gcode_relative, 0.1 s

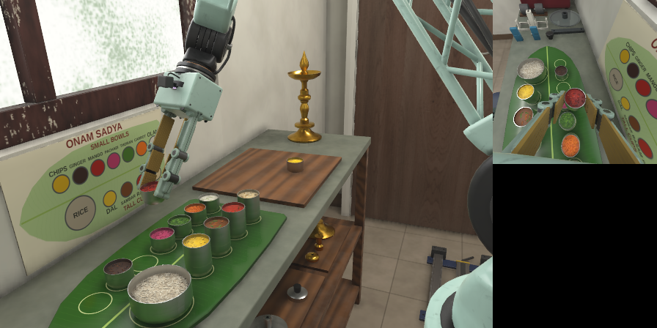R 684 -141 140, 14 54 -83, 96 -28 -3, 50. Base. Camera 147 457 456, 44 -83 -34, -89 -45 -5

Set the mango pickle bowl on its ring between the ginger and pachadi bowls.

G91 G1 X-5.6 Y18.3 Z-9.8 A0.7 B-0.6 C3.0 S42.5
